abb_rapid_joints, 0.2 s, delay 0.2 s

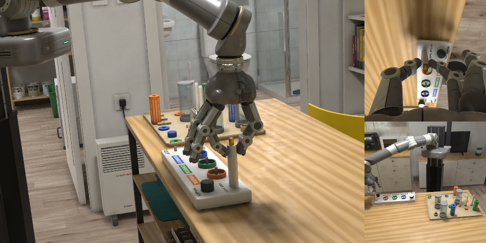R joints 5 82 -56 47 33 86 84, 729 -317 129, -3 -2 -100, -89 -46 3, 15, tips 0 -21 176, 30 96 176, 0 17 178, -30 96 176. Torso joints 892. Base. Camera 951 -1618 534, -24 94 -25, 97 23 -7
MoveAbsJ [5.5,82.1,-55.7,46.5,32.5,85.9,83.9], vmax, fine, tool0;
g_MoveTo 15.3;
Set_thumb [0.0,-21.5,175.6];
Set_index [30.3,96.1,175.6];
Set_middle [0.0,17.1,178.0];
Set_ring [-30.3,95.8,176.0];
Set_torso [892.2];
Set_base [0.0,0.0,0.0];

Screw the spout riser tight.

MoveAbsJ [5.3,82.0,-55.8,47.1,33.2,85.8,85.6], vmax, fine, tool0;
g_MoveTo 0.1;
Set_thumb [0.0,12.2,157.5];
Set_index [30.3,99.4,174.1];
Set_middle [0.0,-31.5,145.5];
Set_ring [-30.3,99.3,174.1];
Set_base [-0.2,0.0,0.0];
